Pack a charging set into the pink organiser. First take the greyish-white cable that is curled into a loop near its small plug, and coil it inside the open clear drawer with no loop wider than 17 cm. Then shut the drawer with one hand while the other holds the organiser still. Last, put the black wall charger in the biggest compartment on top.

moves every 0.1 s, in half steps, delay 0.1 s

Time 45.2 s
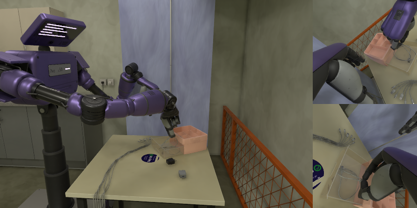C513 R521637593528596496484508598000t529571696i531599699m512579610r482575598l461573589e416556491 L483595658500600500401500510168t526518716i537318718m507317719r478316713l451319680e396613718

R490518503475478493500
R485524495478474496500
R486524486482470498500
R487524483484470498500
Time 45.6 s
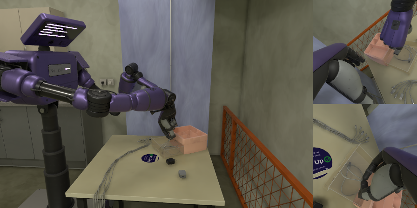C513 R520641593533593485469526592000t529571696i531599699m512579610r482575598l461573589e419551501 L483596658500600500401500510168t526518716i537318718m507317719r478316713l451319680e396613718

R489528483485468499500
R493530489485468499500
R501532492484470498500
R509532499482472496500
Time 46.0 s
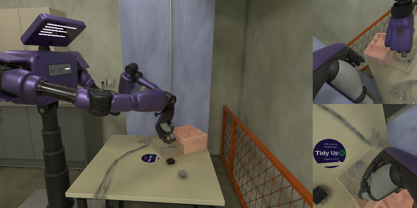C513 R519649589540590484446538575000t529571696i531599699m512579610r482575598l461573589e420551507 L483595658500600500401500510168t526518716i537318718m507317719r478316713l451319680e396613718

R514530503486476493500
R512524507488482493500
R509516503489488494500
R503506503494494494500
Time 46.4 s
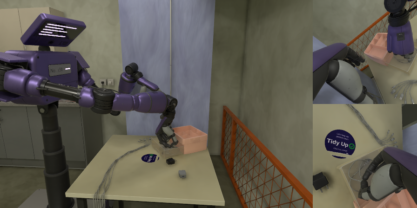C513 R523656589546587483434546559000t529571696i531599699m512579610r482575598l461573589e419552520 L484595658500600500401500510168t526518716i537318718m507317719r478316713l451319680e396613718

R497498501498498495500
R496496501
Rt501508497i501491496m500500499
Rt501507497i501492496
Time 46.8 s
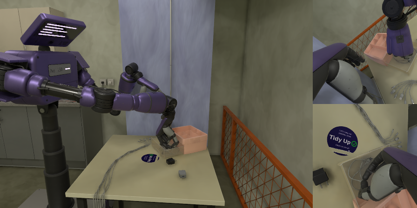C513 R524657590549585482433550555000t529571696i531599699m512579610r482575598l461573589e419552522 L483595658500600500401500510168t526518716i537318718m507317719r478316713l451319680e396613718

Rt501506498i501494497
hold
hold
Rt502507497i502493497m500500501
